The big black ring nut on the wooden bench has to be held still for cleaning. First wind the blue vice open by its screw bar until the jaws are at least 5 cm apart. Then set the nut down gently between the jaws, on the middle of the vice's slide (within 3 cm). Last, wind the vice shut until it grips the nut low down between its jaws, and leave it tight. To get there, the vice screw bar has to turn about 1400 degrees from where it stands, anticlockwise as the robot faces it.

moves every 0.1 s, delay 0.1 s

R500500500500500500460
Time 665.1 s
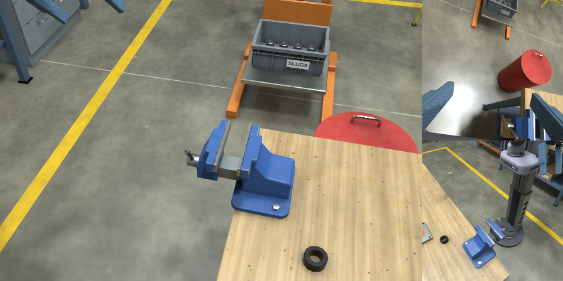C545 R445603441539580546592470474128e370527353

R505507500504502500460
R514518499510505499460
R521526497512509498460
R523528497512511497460
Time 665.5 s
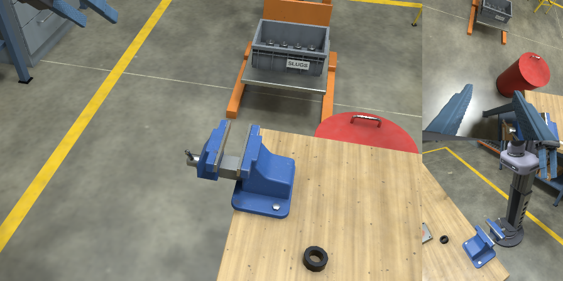C545 R449608441542575551590472467052e370527353

R523530496510513497460
R525533494508515497473
R525535494506516496500
R525537494503517496500
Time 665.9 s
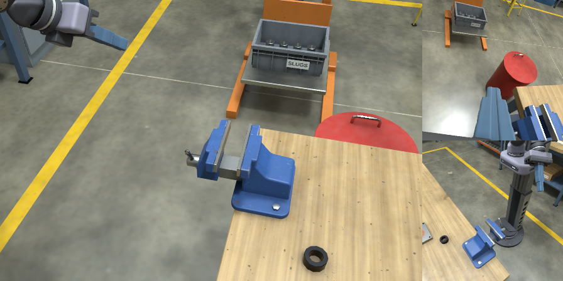C545 R458620440554567552582475448000e377527360

R524538493501518496500
R521536495500518496500
R519533497498518495500
R516530498497517494500
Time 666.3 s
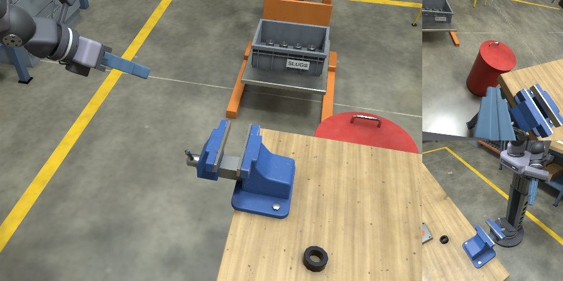C545 R470638437571561535561471426000e390531376

R514527499498517494500
R512523500498517494500
R510519500498516493500
R508516500499516493500
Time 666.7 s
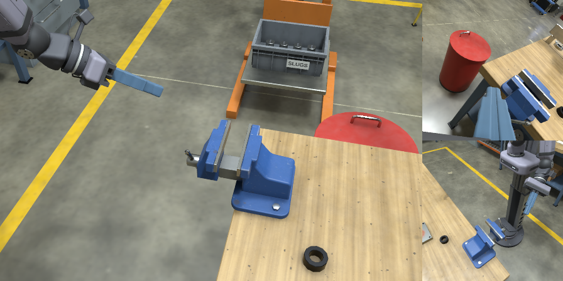C545 R476649437583555513537464414000e397541395

R506512500501517493500
R504509499501517494500
R502506498502516494500
R501504498503516494500
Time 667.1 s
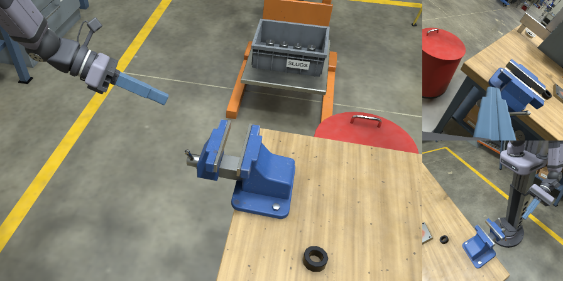C545 R478654437588547491511462408000e399553408

R500503499503514496500
hold
hold
R500499499
